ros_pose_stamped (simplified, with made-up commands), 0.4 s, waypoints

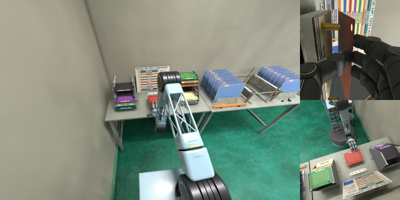R 807 51 89, 100 0 8, -8 1 100, 0, tips 0 -8 174, 30 10 177, 0 10 178, -30 10 178. Base. Head -6 43. Camera 23 194 877, 73 -8 -68, -11 -99 0
pose: {position: {x: 0.8074, y: 0.0511, z: 0.0887}, orientation: {x: 0.478, y: 0.481, z: 0.518, w: 0.522}}
gripper: {position: 0.0000}
thumb: {thumb_x: 0.0000, thumb_y: -0.0079, thumb_z: 0.1742}
index: {index_x: 0.0303, index_y: 0.0099, index_z: 0.1775}
middle: {middle_x: 0.0000, middle_y: 0.0096, middle_z: 0.1780}
ring: {ring_x: -0.0303, ring_y: 0.0095, ring_z: 0.1779}
base: {forward: 0.0000, left: 0.0000, turn_left: 0.000}
head: {pan: -0.110, tilt: 0.751}

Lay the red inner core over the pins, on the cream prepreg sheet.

pose: {position: {x: 0.8060, y: 0.0504, z: 0.0810}, orientation: {x: 0.498, y: 0.502, z: 0.498, w: 0.502}}
thumb: {thumb_x: 0.0000, thumb_y: 0.0142, thumb_z: 0.1622}
index: {index_x: 0.0303, index_y: -0.0070, index_z: 0.1695}
middle: {middle_x: 0.0000, middle_y: -0.0078, middle_z: 0.1696}
ring: {ring_x: -0.0303, ring_y: -0.0083, ring_z: 0.1699}
head: {pan: -0.109, tilt: 0.752}
